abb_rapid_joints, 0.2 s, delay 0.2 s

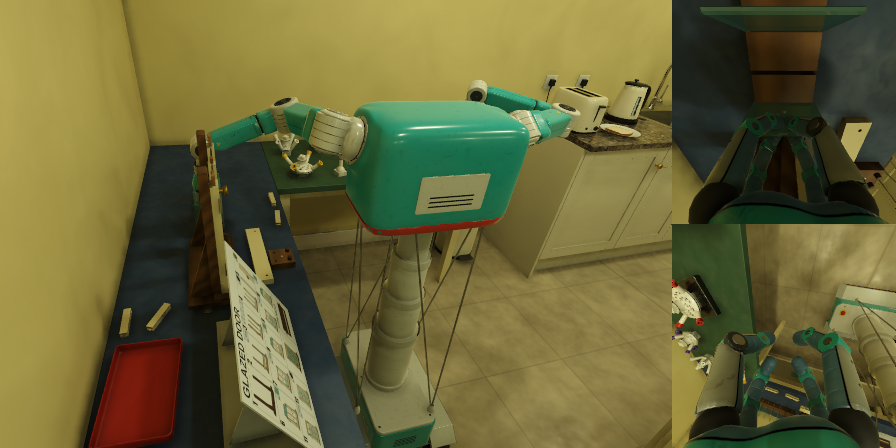R joints 46 77 -35 128 81 -83 -83, 412 -303 1040, 29 15 -95, -76 64 -13, 30, tips 0 -22 123, 22 0 123, 0 22 123, -21 0 123. L joints 81 20 127 85 -85 -70 44, 354 609 859, -3 1 -100, 72 -69 -3, 7, tips 0 9 124, 9 0 124, 0 -11 124, -11 0 124. Torso joints 495. Base. Camera -881 546 1585, 80 -26 -55, -26 -96 7
T_ROB_R: MoveAbsJ [45.9,77.2,-35.0,127.6,81.3,-82.8,-83.0], vmax, fine, tool0;
T_ROB_R: g_MoveTo 30.3;
T_ROB_R: Set_thumb [0.0,-22.0,123.4];
T_ROB_R: Set_index [22.1,0.0,123.4];
T_ROB_R: Set_middle [0.0,21.7,123.3];
T_ROB_R: Set_ring [-21.4,0.0,122.6];
T_ROB_L: MoveAbsJ [80.8,20.4,127.2,84.7,-84.5,-69.6,43.5], vmax, fine, tool0;
T_ROB_L: g_MoveTo 7.1;
T_ROB_L: Set_thumb [0.0,9.2,124.2];
T_ROB_L: Set_index [9.2,0.0,124.5];
T_ROB_L: Set_middle [0.0,-11.3,124.2];
T_ROB_L: Set_ring [-11.3,0.0,124.1];
Set_torso [495.3];
Set_base [0.0,0.0,0.0];

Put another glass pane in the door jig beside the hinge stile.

T_ROB_R: g_MoveTo 30.4;
T_ROB_R: Set_thumb [0.0,-22.1,123.6];
T_ROB_R: Set_index [21.5,0.0,123.2];
T_ROB_R: Set_middle [0.0,21.2,123.3];
T_ROB_R: Set_ring [-21.5,0.0,122.6];
T_ROB_L: MoveAbsJ [82.3,20.4,126.0,86.1,-85.5,-70.9,43.1], vmax, fine, tool0;
T_ROB_L: g_MoveTo 0.0;
T_ROB_L: Set_thumb [0.0,3.2,119.8];
T_ROB_L: Set_index [-1.0,0.0,118.7];
T_ROB_L: Set_middle [0.0,-0.4,118.4];
T_ROB_L: Set_ring [-3.0,0.0,118.6];
